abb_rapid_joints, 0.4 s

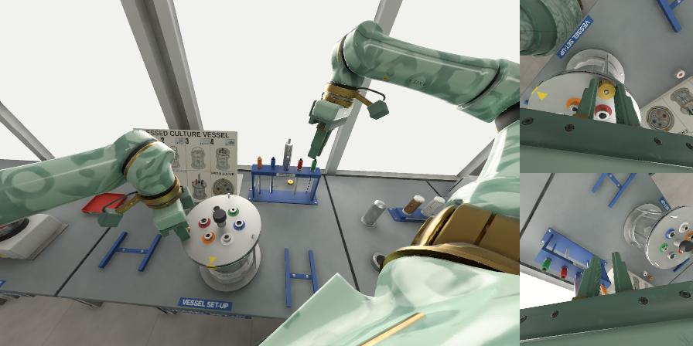R joints -11 99 33 119 154 -112 57, 348 -363 1161, 0 24 -97, -25 94 23, 18. L joints 99 11 -94 98 -119 103 140, 409 -16 1036, -1 -1 -100, 100 -8 -1, 24. Torso joints 368. Base. Head -34 42. Camera 125 -47 1412, 62 -41 -67, -55 -83 0
T_ROB_R: MoveAbsJ [-10.7,99.5,33.3,118.6,154.2,-112.5,57.5], vmax, fine, tool0;
T_ROB_R: g_MoveTo 17.7;
T_ROB_L: MoveAbsJ [99.1,10.7,-94.4,98.0,-118.9,103.2,140.1], vmax, fine, tool0;
T_ROB_L: g_MoveTo 24.1;
Set_torso [367.7];
Set_base [0.0,0.0,0.0];
Set_head [-33.7,41.7];

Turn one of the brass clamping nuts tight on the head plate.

T_ROB_R: MoveAbsJ [-10.7,99.5,33.3,118.6,154.1,-112.4,57.4], vmax, fine, tool0;
T_ROB_L: MoveAbsJ [100.7,10.4,-96.1,97.7,-116.5,101.2,123.7], vmax, fine, tool0;
T_ROB_L: g_MoveTo 0.1;
Set_base [-0.1,-0.1,0.0];
